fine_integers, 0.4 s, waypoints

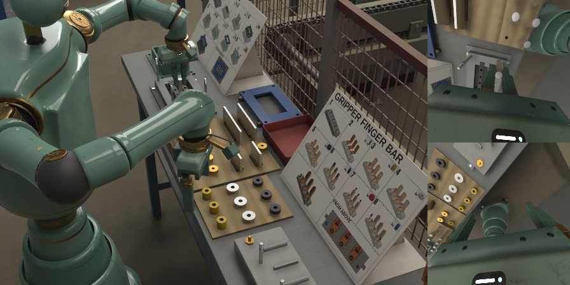R 472 -245 219, -1 0 -100, -17 -99 1, 110. L 352 320 144, 1 -1 -100, -91 -41 -1, 15. Base. Camera 606 -1144 1041, -8 79 -61, 100 9 -2
47167,-24544,21945,31246,-2714,-78,11000,35167,32040,14419,26399,-16997,191,1481,0,0,0

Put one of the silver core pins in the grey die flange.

47172,-24580,21975,31243,-2715,-74,11000,33623,38853,12841,26435,-17018,144,0,0,2,0
